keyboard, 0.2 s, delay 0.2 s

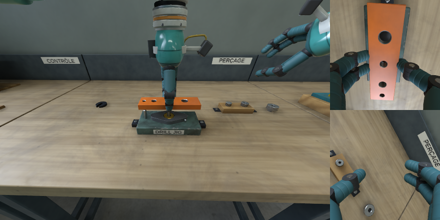R 291 50 342, -22 58 78, 47 -64 61, 60, tips 0 -39 145, 12 38 146, -12 38 146. L 11 129 254, 2 100 3, -3 3 -100, 38, tips 0 26 145, 12 -29 146, -12 -29 146. Base. Head 0 32. Camera 1064, 0 53 85, 100 0 0

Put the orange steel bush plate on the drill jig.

L> f11 x15
